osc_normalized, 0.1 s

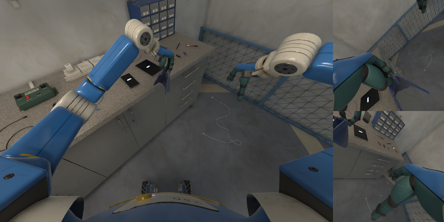R 506 -289 1120, 0 0 -100, 100 0 0, 96, tips 15 -12 123, 21 106 124, 4 106 125. L 643 -11 1107, 3 -3 -100, -71 70 -4, 0, tips 17 -42 122, 23 -56 125, 4 -53 124. Base. Camera 130 -4 1472, 60 -1 -80, -1 -100 0

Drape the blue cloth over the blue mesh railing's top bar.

[0.000, 0.000, 0.000, 0.000, 0.000, 0.000, -1.00, 0.000, 0.000, 0.000, 0.000, 0.000, 0.000, 0.000, 0.000, 0.000, 0.000, 0.000, 0.000, 0.000, 0.000, 0.000, 1.00, 0.000, 0.000, 0.000, 0.000, 0.000, 0.000, 0.000, 0.000, 0.000, -0.030, -0.187, -0.061]
